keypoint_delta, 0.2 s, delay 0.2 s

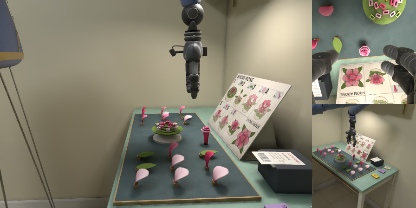R 139 136 794, 4 100 2, 13 -3 99, 74, tips 0 -55 177, 15 41 178, -15 41 178. Base. Camera 1174, 0 23 97, 100 2 0

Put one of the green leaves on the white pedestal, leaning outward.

R510526466498501526513500474t500518500i500493500m500493500 B500500500
